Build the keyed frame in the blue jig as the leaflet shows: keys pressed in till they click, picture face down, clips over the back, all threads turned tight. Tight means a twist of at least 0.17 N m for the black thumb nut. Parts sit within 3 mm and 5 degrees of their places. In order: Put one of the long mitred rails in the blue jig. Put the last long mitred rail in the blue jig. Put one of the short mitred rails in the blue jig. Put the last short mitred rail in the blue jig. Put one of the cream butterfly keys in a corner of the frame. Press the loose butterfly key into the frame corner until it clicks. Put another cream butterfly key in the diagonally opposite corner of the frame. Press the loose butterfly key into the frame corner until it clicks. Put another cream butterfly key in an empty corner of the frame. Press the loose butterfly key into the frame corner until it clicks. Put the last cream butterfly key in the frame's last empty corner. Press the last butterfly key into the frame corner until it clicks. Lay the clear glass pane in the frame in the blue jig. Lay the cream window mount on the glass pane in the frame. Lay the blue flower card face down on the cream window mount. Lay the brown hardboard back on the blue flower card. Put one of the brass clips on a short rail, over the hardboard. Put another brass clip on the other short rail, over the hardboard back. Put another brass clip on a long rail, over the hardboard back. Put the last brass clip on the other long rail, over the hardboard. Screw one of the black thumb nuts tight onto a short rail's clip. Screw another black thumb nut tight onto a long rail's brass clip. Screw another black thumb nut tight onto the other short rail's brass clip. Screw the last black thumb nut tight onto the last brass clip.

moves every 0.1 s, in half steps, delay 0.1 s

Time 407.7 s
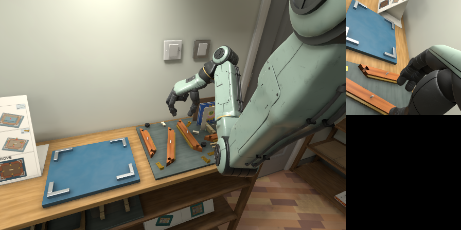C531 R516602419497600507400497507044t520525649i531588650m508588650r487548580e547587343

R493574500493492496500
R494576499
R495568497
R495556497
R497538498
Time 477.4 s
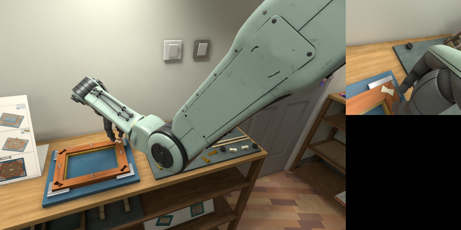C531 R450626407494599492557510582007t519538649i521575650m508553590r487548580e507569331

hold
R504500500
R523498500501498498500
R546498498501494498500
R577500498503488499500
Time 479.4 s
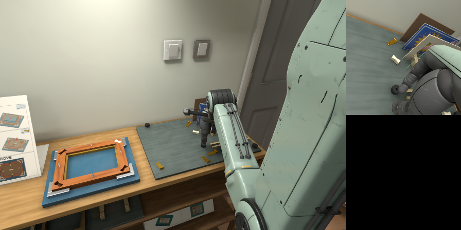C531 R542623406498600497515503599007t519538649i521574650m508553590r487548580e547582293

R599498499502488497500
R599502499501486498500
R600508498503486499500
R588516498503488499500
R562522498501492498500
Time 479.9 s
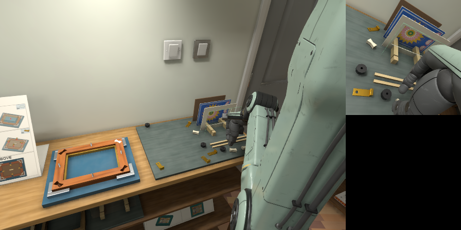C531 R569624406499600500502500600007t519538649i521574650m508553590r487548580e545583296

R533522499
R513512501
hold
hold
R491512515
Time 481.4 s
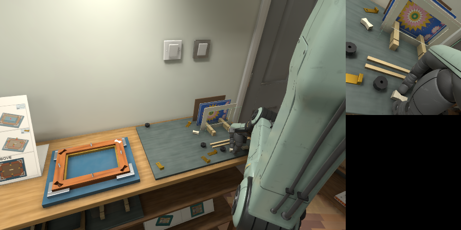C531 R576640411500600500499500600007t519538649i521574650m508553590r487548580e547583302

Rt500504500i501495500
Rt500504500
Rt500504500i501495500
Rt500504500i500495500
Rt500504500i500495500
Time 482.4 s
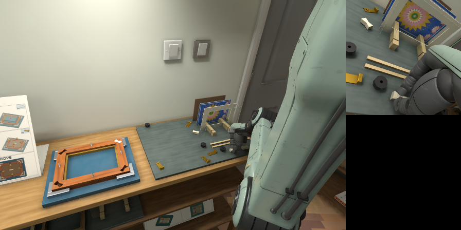C531 R576640411500600500499500600000t519544648i522566650m508552586r487548577e547583302

R500486500t502513496m500500496r500500497
R500474500m500500496r500500497
R500472500m500500496r500501497
R500476500
R500484500m500500497r500501497
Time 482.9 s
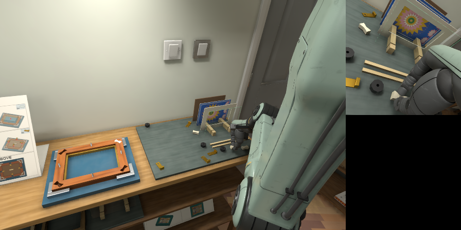C531 R576635411500600500499500600000t519544648i522566650m508553580r487549572e547583302

Rm500500497r500501497
hold
Rm500501498r500501498
R496500500
R476498493500502500500
R453496485500506500500
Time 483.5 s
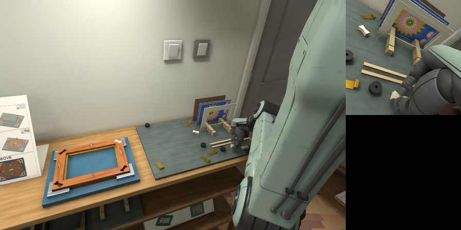C531 R575633411500600500499500600000t519544648i522566650m508554576r487551568e547583302

R422496478501508498500
R400494472501510498500
R396494471500510500500
R402494475499508502500
R409496477501508503500
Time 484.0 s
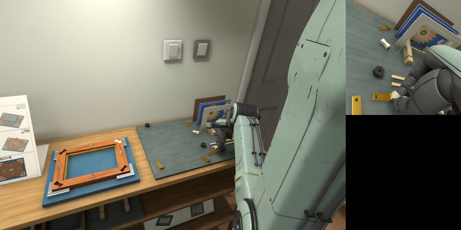C531 R554632405501600500507500600000t519544648i522566650m508554576r487551568e545582290

R410496478502508501500
R410496478500508500500
R409496480499508502500
R409496480499508502500
R410494478499508502500
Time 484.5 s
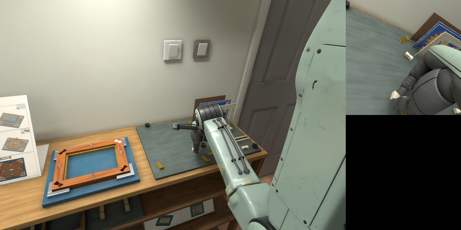C531 R529631399501600501515499599000t519544648i522566650m508554576r487551568e550581285

R410494475499508502500
R406496473499508502500
R405496472499508502500
R402496468499508502500t503513496i502487496r500501500
R398496463499510502500
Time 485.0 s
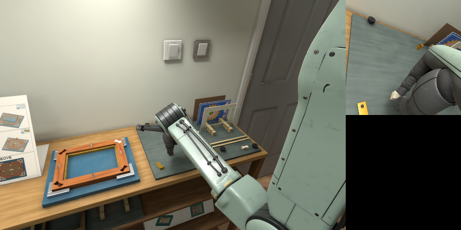C531 R504629392501600501523499597000t519544648i522566650m508554576r487551568e552582293

R394496459499510502500
R388494453497510501500
R383494450497510501500
R379494445497512501500
R381494441497512501500
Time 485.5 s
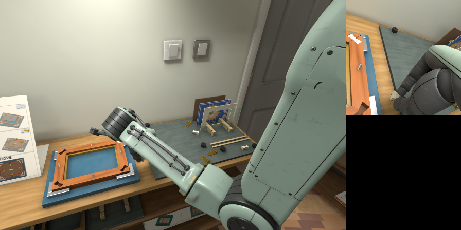C531 R474628380501600502532498595000t519544648i522566650m508554576r487552567e540582304

R384492441497512501500
R386492442497512501500
R387492443496512502500
R390494447496512502500
R392496450497510501500
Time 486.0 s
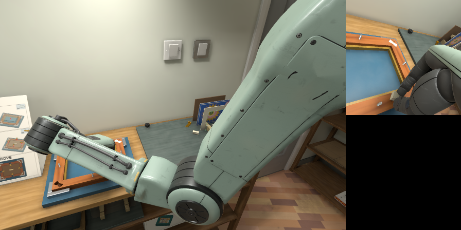C531 R442626364501600502544498590000t519544648i522566650m508554576r487552567e514577309

R399498455497510501500
R421506464497508501500
R447514475499506502500
R474512489
hold
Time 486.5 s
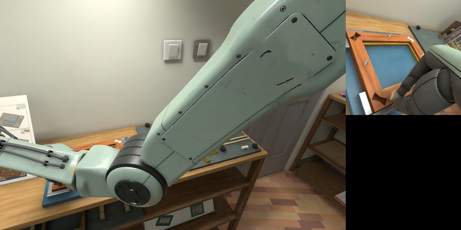C531 R419627352502600501551498586000t519544648i522566650m508554576r487552567e490565309

hold
hold
hold
R490510505502498501500
R479518511504496500500
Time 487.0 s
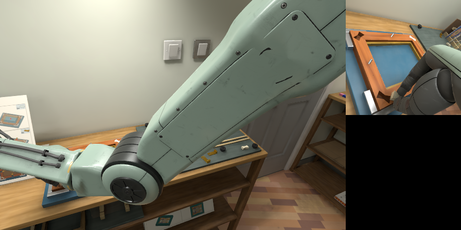C531 R417628352501600501551499586000t519544648i522566650m508554576r487552567e489564309

R478518513506496501500
R485516509
R495514504
R499508502
R500504500
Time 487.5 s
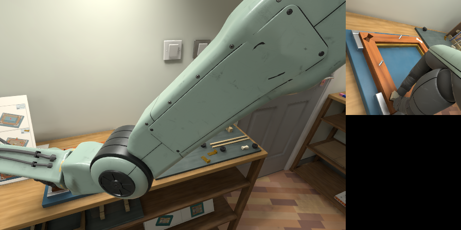C531 R414632355500600504550497587000t519544648i522566650m508554576r487552567e485562310

hold
hold
Rt501507498i501493498
Rt501500500i500499500
Rt500499500i500501500
Rt500499500
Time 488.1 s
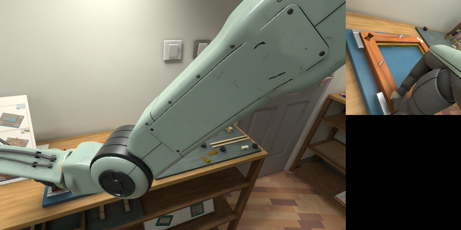C531 R414633355500600504550497587000t519543648i522568651m508554576r487552567e485562310

Rt500499500
Rt500499500i500501500
Rt500495500i499505499m500500501r500500501
Rt500493500i499507499m500501504r500498505
Rt500493500m500500506r500497508
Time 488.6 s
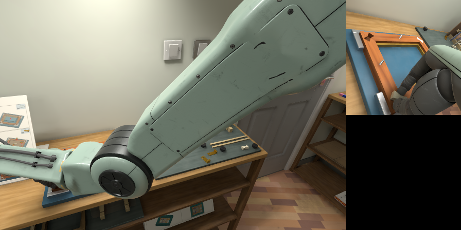C531 R414633355500600504550497587001t519542648i522570650m508554576r487552568e485562310

Rt501494500i500502500m500499505r500497508
Rm500496506r500499506
Rt501498501m500498506r500500504
Rt500501501m500499504
Rm500500503
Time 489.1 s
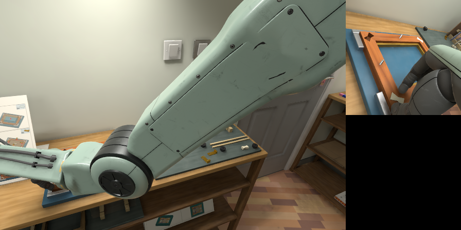C531 R414633355500600504550497587010t520534648i521575650m508551586r487548578e485562310

Rt500502500m500501502
R498498496496500502500t500502500
R495492490490500505500t500502500m500501501
R492490486484500507500t500502500
R492496486484498507500
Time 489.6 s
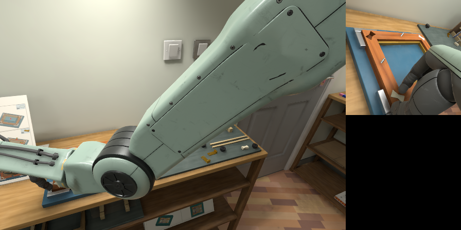C531 R412632353497600499550502587008t520536649i521574650m508552589r487548579e486562310

R496506491488500504500
R500516496t499501500
R501518498
R501522498i500501501
R501524498498498499500
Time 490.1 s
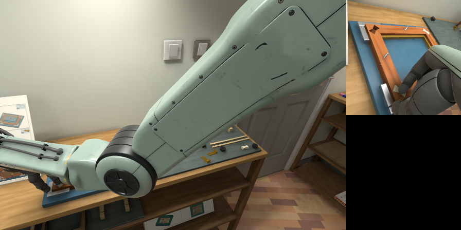C531 R412633351495600492550509586006t519538649i521573649m508552589r487548579e487563311

R500524496i499502502
R500520496i499504502
R498512496
R500500496i499505501
R505484496i499505501
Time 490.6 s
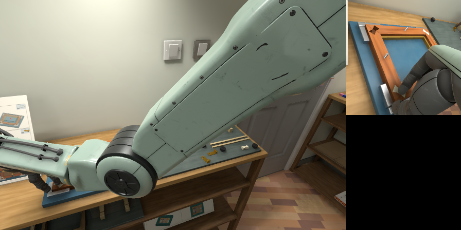C531 R412633351495600492549509587006t519538649i521573650m508552589r487548579e487563311

R512470496
R520462494i500499500
R520470494i500498499
R511488497
hold
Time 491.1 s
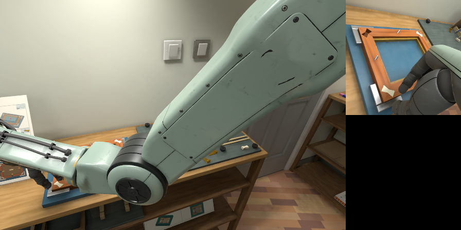C531 R416625349495599492549510587006t519538649i521574650m508552589r487548579e491566310

hold
hold
hold
R522498506500498500500i500501500
R546498517500494500500
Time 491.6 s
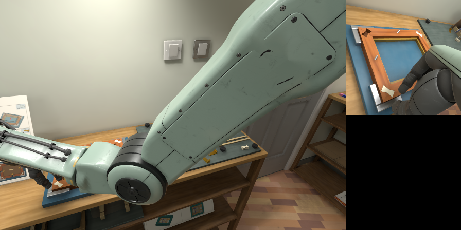C531 R416626350495600491549510587006t519538649i521574650m508552589r487548579e491566310

R576500530501490498500
R595498540503486499500
R608498545503484499500
R611500549503484499500
R611500552503486499500
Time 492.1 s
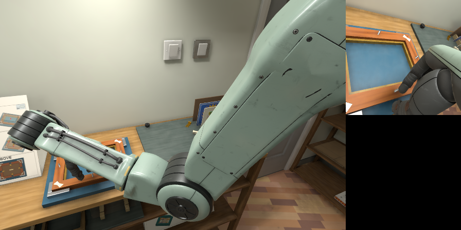C531 R439625359496600492538509592007t519538649i521575650m508552589r487548579e512576309

R611500552503486499500
R611498552502484497500
R613498553502484497500
R616500555503484499500
R616500552504486500500
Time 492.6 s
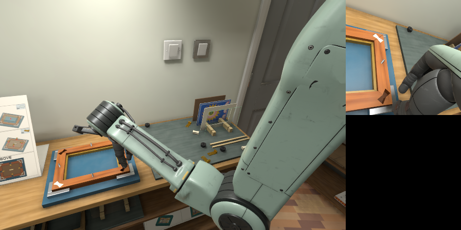C531 R470624374498600492524508597007t519538649i521575650m508552589r487548579e538582305

R610498546504486498500
R602498544504486498500
R597500541503488499500
R593500536503490499500
R590500534504490498500
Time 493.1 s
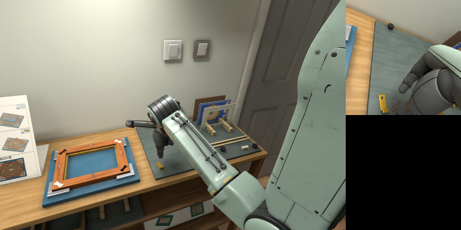C531 R499624386499600494511506599007t519538649i521575650m508552589r487548579e552582293

R587500530504490498500
R587500527503490499500
R585500526503490499500
R584498523503490499500
R585500522501492498500
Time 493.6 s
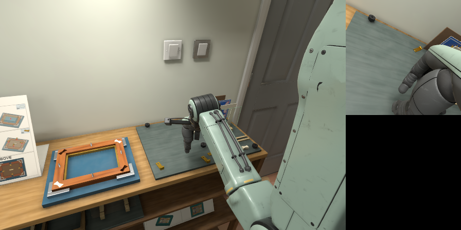C531 R523624394499600496500504600007t519538649i521575650m508552589r487548579e551581285

R587500523501492498500
R588500521503490499500
R588498521503488499500
R591498520502488497500
R595498521502488497500
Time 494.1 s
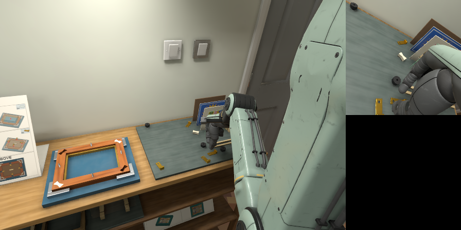C531 R547623400499600498490502600007t519538649i521575650m508552589r487548579e545582287

R599498523501488498500
R605498524501488498500
R611498526501486498500
R614500528501484498500
R612506528501486498500
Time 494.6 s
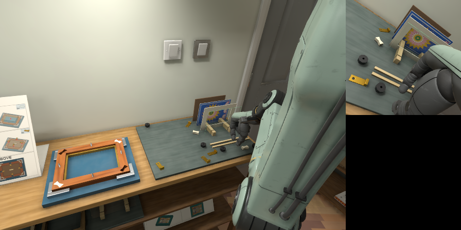C531 R576623406500600499478501597007t519538649i521575650m508552589r487548579e547583302

R595514525500488500500
R564522518500492500500
R536522510501494498500
R512512503
hold
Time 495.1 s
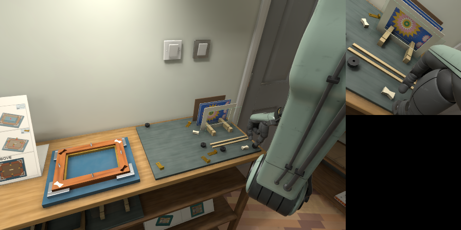C531 R595628412499600500469500595007t519538649i521575650m508552589r487548579e559581316

R498500499
hold
R496506507
R484516518
R477528526500502500500
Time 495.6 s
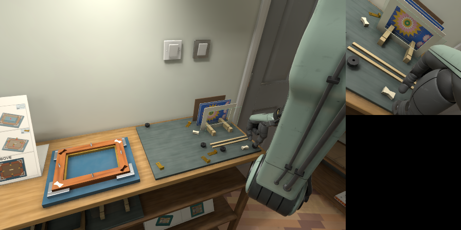C531 R595629413500600500469500595007t519538649i521575650m508552589r487548579e558581316

R480538521
R487542513
R494538506
R499528502
R500514500
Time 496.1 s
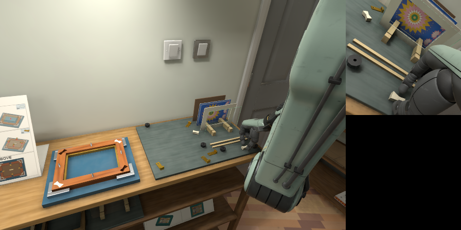C531 R591639417500600500470500595007t519538649i521575650m508552589r487548579e558580318

hold
hold
Rt500502499
Rt500506499i500496500
Rt500505500
Ri500496500
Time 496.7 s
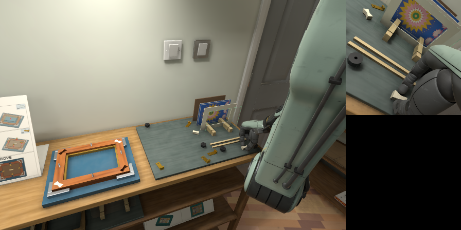C531 R591640417500600500470500595002t519542648i521573650m508552589r487548579e558580317

Rt500503500i500496500
Rt500504500i500496500
Rt500505500i501495500
Rt501504499i501496499
Rt501509496i502491496m500500497r500500497
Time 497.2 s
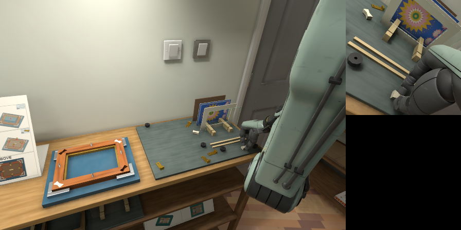C531 R591640417500600500470500595000t519545649i522569651m508552589r487548579e558580317

Rt501513494i502487494m500500496
Rm500500496r500500496
R500490500t502513496m500500496r500500497
R500476500i502488496m500500496r500500497
R500472500m500500496r500500497
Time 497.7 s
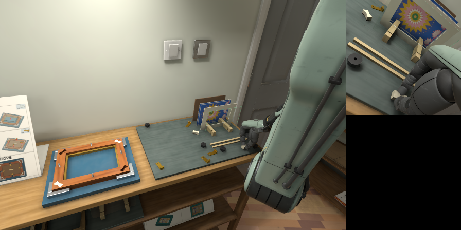C531 R591638417500600500470500595000t519546648i522568649m508552584r487549574e558580317

R500474500m500500496r500501497
R500482500
Rt502512496i502487496m500500497r500501497
hold
Rm500501497r500501497
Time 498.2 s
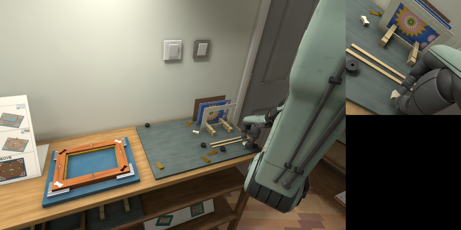C531 R591633417500600500470500595000t519546648i522568650m508553578r487550570e558580317

R498500499
R480498497500498500500
R456498494500494500500
R425496492500492500500
R397496488502490501500
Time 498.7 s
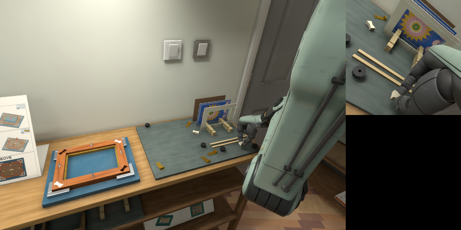C531 R584633416500600500467500594000t519546648i522568650m508554576r487551568e556581316

R379494487502486501500
R375494487502486501500
R374494488502486501500
R375496487501486503500
R373496486501486503500
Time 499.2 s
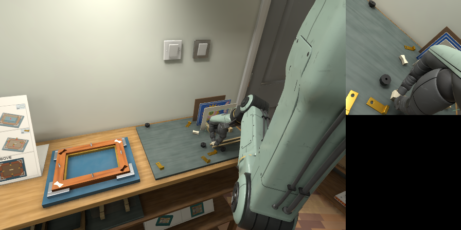C531 R551631413501600501456499590000t519546648i522568650m508554576r487551568e548582305

R372494487501486503500
R372494487501484503500
R374494488501484503500
R374494488501486503500
R374494488502486504500
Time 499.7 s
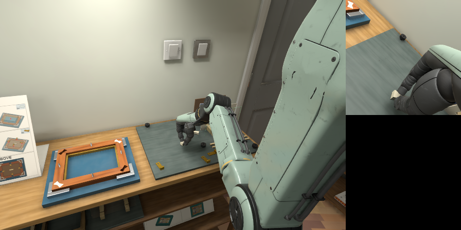C531 R513630409500600501443499582000t519546648i522568650m508554576r487551568e546583301

R372494487502486504500
R372494487501486503500
R372494487501486503500
R374492488501486503500
R374494488501486503500
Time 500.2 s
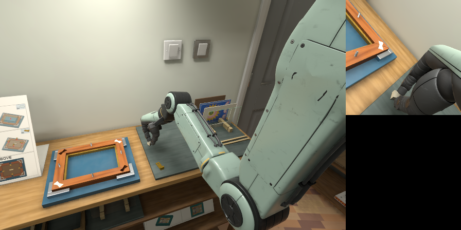C531 R482629405499600503434498575000t519546648i522568650m508554576r487551568e543582306

R371494489501484503500
R372492487501484503500
R371492489501486503500
R372494490501486503500
R374492488501486503500
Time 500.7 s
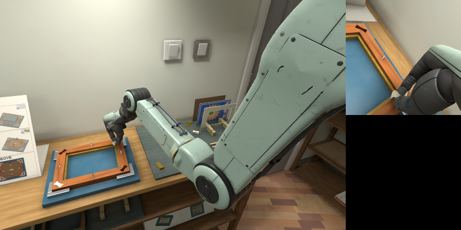C531 R447627402498600503424497565000t519546648i522568650m508554576r487551568e531580318

R374492488501486503500
R372492490501486503500
R375496489501486503500t503512496r500501500
R382498489501486503500
R409506491501490503500
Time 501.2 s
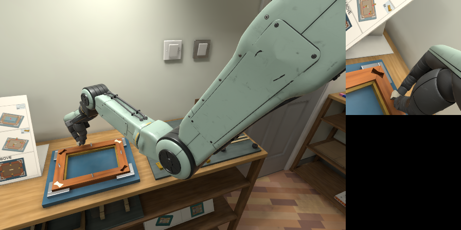C531 R413626398497600503416496554000t519546648i522568650m508554576r487551567e511572329

R439512496501494503500
R471510498501496503500
R490502501
hold
hold
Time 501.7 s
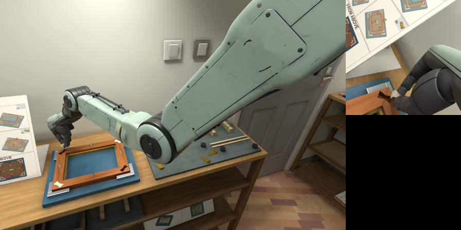C531 R401628397496600503413495550000t520546648i522568650m508554576r487552568e501566333

hold
hold
R501500503
R501500503
hold
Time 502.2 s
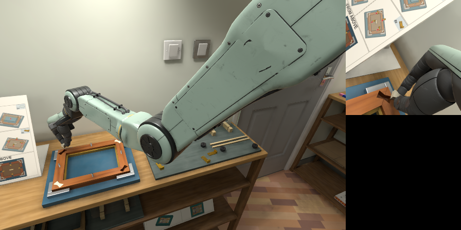C531 R401628397496600503414495550000t520546648i522568650m508554576r487552568e501566333

hold
R493510489502498501500
R487518478501498503500
R489520479501498503500
R492514486
R498514492500498500500
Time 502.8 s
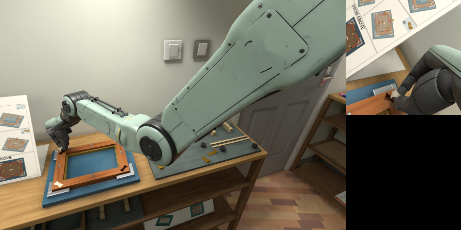C531 R399631394494600504413493549000t520546648i522568650m508554576r487552568e501566332

R499510497
R499504502
hold
R500502500
hold
Rt502509497i502490496
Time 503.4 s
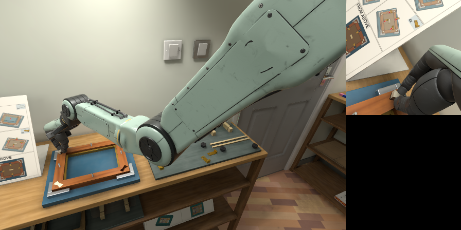C531 R399633393494600504413493548000t520546648i522568650m508554576r487552568e500566332

Rt501503499i501497499
Rt500499500i500501500
hold
Rt500499500i499500500
Rt500498500i499500500
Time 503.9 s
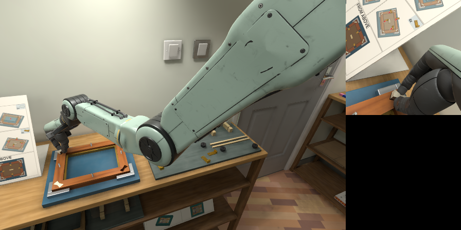C531 R399633393494600504413493548000t519545648i522570650m508554576r487552568e500566332

Rt500496500i499502499
Rt501495500i500504499
Rt501494501
Ri500502501
Rt500495501
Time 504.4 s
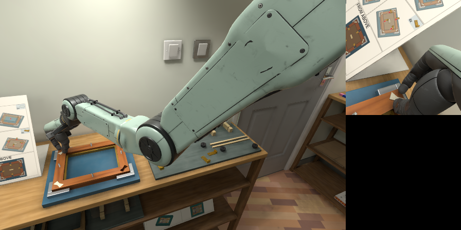C531 R398633393494600504413493548004t520541648i521574650m508554576r487552568e500566332

Ri500499500
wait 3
R507496497495500492500
R512490496491500485500
R512492496488500481500t500500501m500500502r500499503
R510500495490500482500t500501500i500501500m500497505r500499506
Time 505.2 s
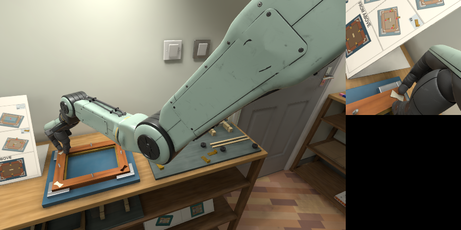C531 R400632392500600500412500548007t520537648i521573650m508554576r487552568e499565333

R508508495495500490500m500499508r500499506
R504514498498500496500m500500505r500499507
R503518499m500500503r500498505
R504524498i499501501m500500503r500499504
R505524496
